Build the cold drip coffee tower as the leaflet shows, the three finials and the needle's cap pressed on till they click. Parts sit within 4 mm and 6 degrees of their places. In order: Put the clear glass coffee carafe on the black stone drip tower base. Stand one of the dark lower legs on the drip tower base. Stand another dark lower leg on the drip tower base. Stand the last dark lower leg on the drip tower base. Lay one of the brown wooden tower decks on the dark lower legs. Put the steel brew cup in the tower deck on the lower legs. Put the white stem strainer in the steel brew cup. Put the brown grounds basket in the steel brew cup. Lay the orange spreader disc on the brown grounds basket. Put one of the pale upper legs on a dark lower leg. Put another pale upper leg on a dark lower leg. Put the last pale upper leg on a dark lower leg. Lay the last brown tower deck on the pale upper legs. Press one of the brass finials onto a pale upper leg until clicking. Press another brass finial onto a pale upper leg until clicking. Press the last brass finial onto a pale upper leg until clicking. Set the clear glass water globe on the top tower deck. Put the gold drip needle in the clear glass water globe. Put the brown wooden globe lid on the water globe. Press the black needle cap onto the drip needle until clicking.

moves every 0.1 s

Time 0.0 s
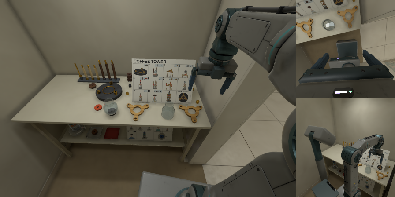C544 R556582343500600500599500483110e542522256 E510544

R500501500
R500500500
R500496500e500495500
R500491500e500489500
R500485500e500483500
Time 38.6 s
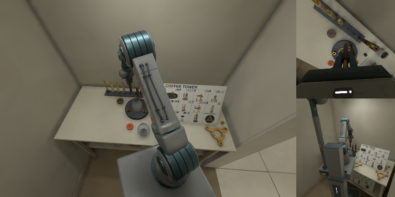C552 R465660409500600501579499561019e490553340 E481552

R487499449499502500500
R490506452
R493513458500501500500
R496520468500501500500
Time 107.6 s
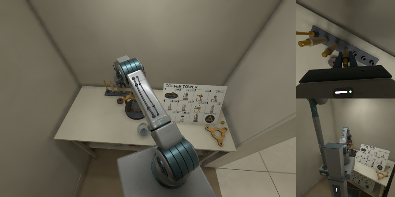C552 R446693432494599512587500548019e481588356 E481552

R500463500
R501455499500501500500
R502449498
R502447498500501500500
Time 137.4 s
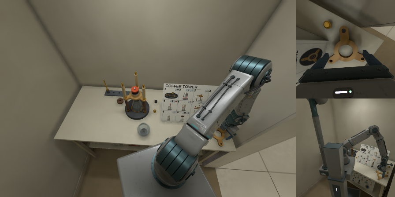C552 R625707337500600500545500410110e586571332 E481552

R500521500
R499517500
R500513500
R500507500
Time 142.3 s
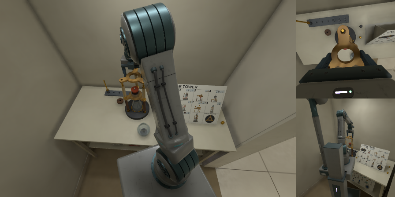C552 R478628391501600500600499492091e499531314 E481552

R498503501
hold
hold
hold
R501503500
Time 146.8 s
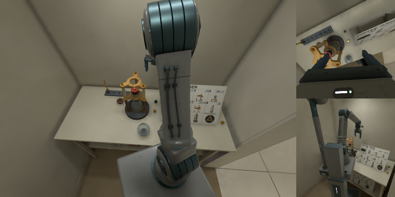C552 R514622394501600502592500461106e510528313 E481552

R558502501502515499500
R558504500502516499500
R557506500501516498500
R557507500501516498500
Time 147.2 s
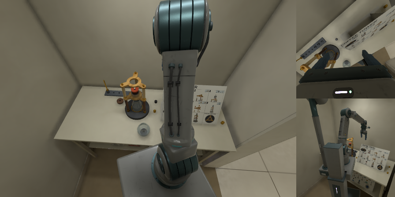C552 R538624394503600504581500441106e515528314 E481552

R558508500502517499500
R558509499502517499500
R558509499501517498500
R557509500501517498500
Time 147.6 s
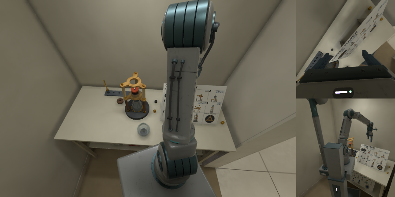C552 R562627394506600505564500423106e521530320 E481552

R557510501501517498500
R558511501501516498500
R557511501501516498500
R557511501501516498500
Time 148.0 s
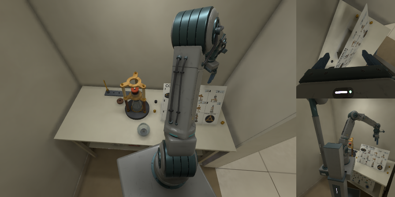C552 R586631394510599504544499410106e528536329 E481552

R557512502501515498500
R557512502501514498500
R557512502501514498500
R557511502501514498500
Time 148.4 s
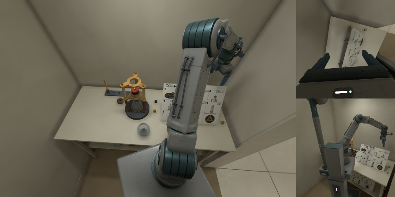C552 R610635395513599502524499403106e539545338 E481552

R557512502501513498500e531529520
R556512502500511499500
R554512502500507499500
R552513502501504499500
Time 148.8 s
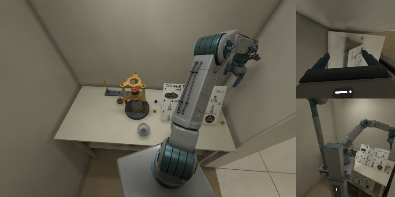C552 R633640396514599501510499401106e553558346 E481552

R548515502501502499500
R542517502
R527517502500501500500
R513518500500503500500
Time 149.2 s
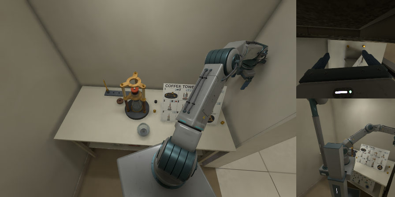C552 R648647397514599500508499400106e567571347 E481552

R503526499501507501500
R500537498501511502500
R500541498500512503500
R499538499500511503500
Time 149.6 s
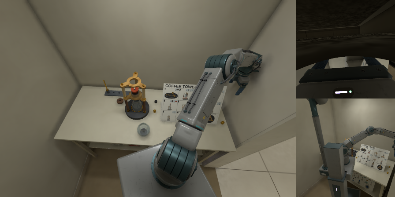C552 R648659396511599499495500400106e571578349 E481552

R498534499500510502500
R498533499501509502500
R499532499501508502500
R499532498501508502500
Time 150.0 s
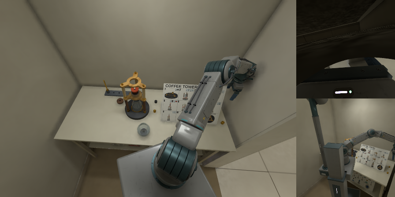C552 R648674395508600498480500402106e573586351 E481552

R498531498500508503500
R498531498500508503500
R498532498501508503500
R498532498502509503500
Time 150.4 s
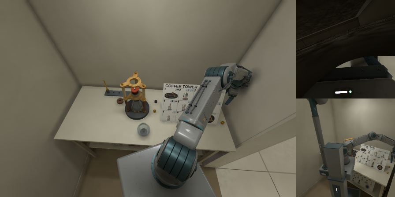C552 R647687394503600499469500405106e576594352 E481552

R497531498502510503500
R496530498502511503500
R496527498501511503500
R497521498501509503500
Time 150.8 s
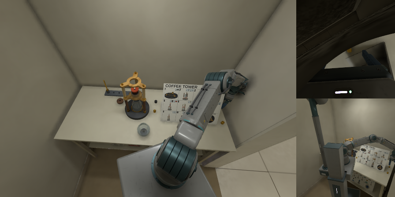C552 R645699394498600500454500411106e579602351 E481552

R498513499501506502500
hold
hold
hold
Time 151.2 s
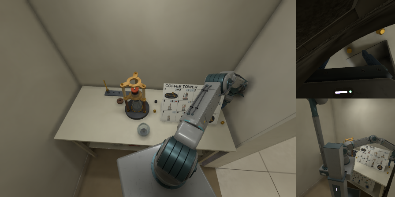C552 R645701393497600501451500413106e580604351 E481552

R497508499501503501460
R495515498502507502460
R494519498502510503460
R495518498502511504478e502509500
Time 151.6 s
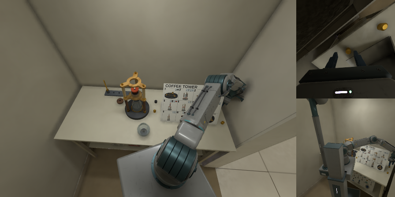C552 R643706393494600504442500418044e580605351 E481552

R494518498503512504500
R494518498503512503500
R494516499503511503500
R495513498503510503500
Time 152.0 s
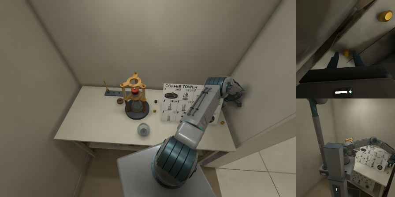C552 R641712392491599509431500428044e581608351 E481552

R497508499502506502500
hold
hold
R500501500500500500500
R500501500500500500460
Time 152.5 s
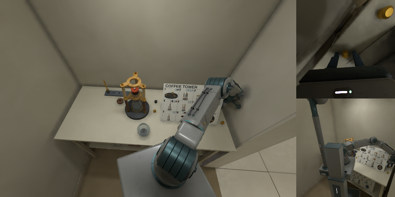C552 R640714392490599511427500432044e581609350 E481552

R500501500500500500460
R500501500500500500474
hold
R500500500500499500500
R503492501498493498500
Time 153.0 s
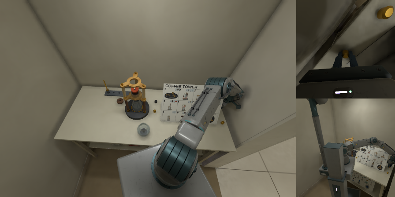C552 R640714392490599511427500432021e581609350 E481552

R507484502496487496500
R509477503496483495500
R509475503496483494500
R508473503496484494500
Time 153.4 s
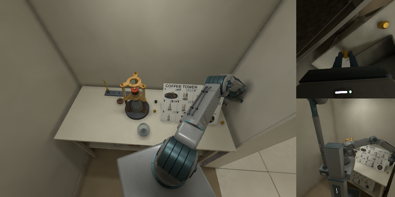C552 R643706393495600504444500417021e580606351 E481552

R506472503497485495500
R506471502497486496500
R505471501498488496500
R504471502498489496500
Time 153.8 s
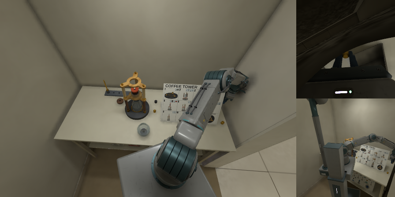C552 R646695394500600499459500409021e577599352 E481552

R503471502499490497500
R502471502499491497500
R502471502499492497500
R501471502499492497500
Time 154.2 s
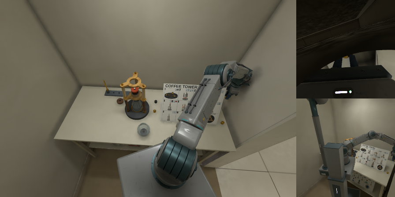C552 R647681395506600498474500403021e574591352 E481552

R501471501499492498500
R502471501499492498500
R501471501499492498500
R500469502500491498500
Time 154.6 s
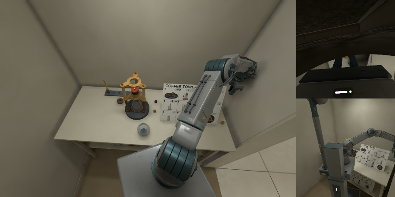C552 R648668395509600498486499401021e572583351 E481552

R501466502500490497500
R501464501500489497500
R501463501500489497500e491480495
R499466502500490498500
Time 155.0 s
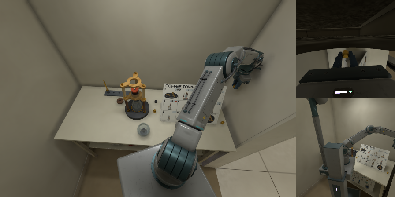C552 R648655396513599500499500400021e569575348 E481552

R495471502500492499500
R485478503500493500500
R474484503500494500500
R462488505499493501500
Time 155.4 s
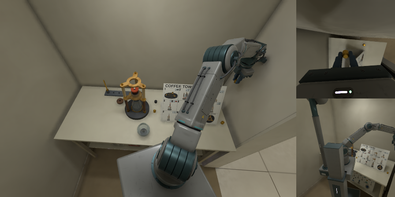C552 R644644397514599502511500401021e563567347 E481552

R454489506499492502500
R448490506499490503500
R445491506499489503500
R443492506499488503500
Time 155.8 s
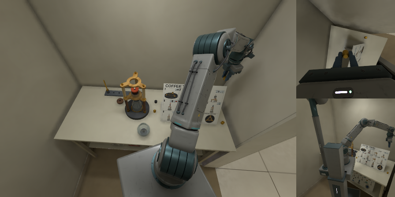C552 R622638400511599502526500403021e550555345 E481552

R443493506499488503500
R444493504499487503500
R444493504498487504500
R444494504498486504500
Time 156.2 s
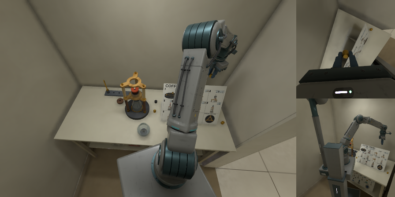C552 R598635402506600503543500410021e538546340 E481552

R443495504498486503500
R443494502498486503500
R443494502498486503500
R444495503498486503500
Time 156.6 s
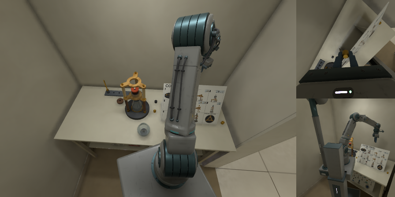C552 R574632403502600501561500420021e529541335 E481552

R444495503497486503500
R443495502497486503500
R443495502497486503500e479495492
R443495502497486503500
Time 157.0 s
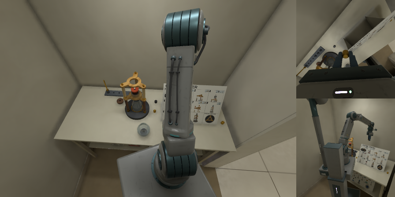C552 R551630404498600497575499434021e520538331 E481552

R444495502497486502500
R444496502497486502500
R444496502497487502500
R444496503497488502500
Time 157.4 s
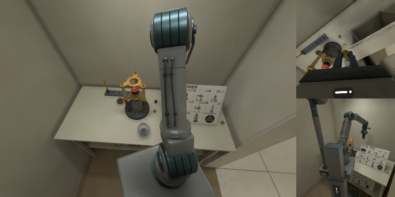C552 R527628405496600492587499451021e513537330 E481552

R444497503498488502500
R444497503498488502500
R444498503497488501500
R444498503497489501500
